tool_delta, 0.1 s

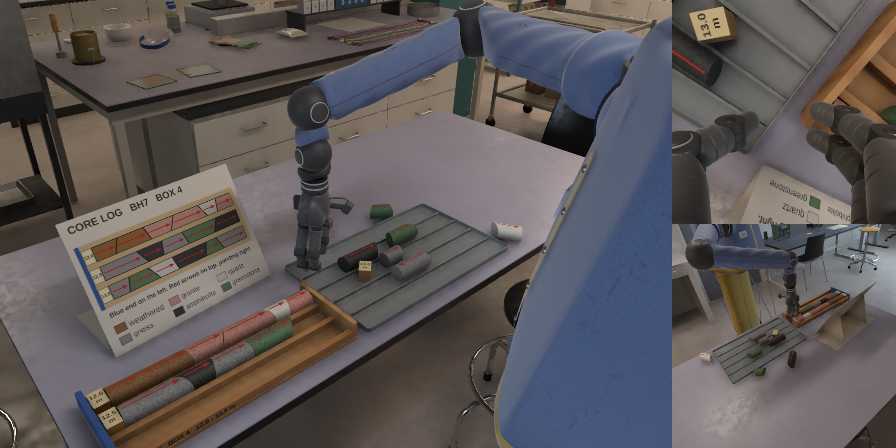R -45 744 1114, 1 100 3, -30 3 -95, 49, tips 0 -36 176, 15 34 178, -15 35 178. Base. Camera 857, 0 51 86, 100 0 0

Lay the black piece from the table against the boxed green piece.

R504447502500501529501t500500500i500500500m500500500 B500500500
